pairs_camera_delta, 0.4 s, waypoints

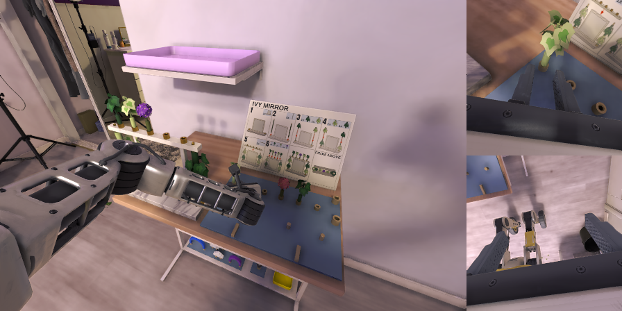R 405 11 165, 0 82 57, 93 21 -29, 110. L 9 100 668, -14 -13 98, 99 -9 13, 28. Base. Head 21 35. Camera 517, 0 -82 -57

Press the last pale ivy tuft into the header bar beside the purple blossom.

L: position x=-7 y=-16 z=+47 rotation rx=+0.1 ry=+0.2 rz=-0.4 | base forward=+0 left=+0 turn_left=+0.0 | head pan=-0.1 tilt=+0.0
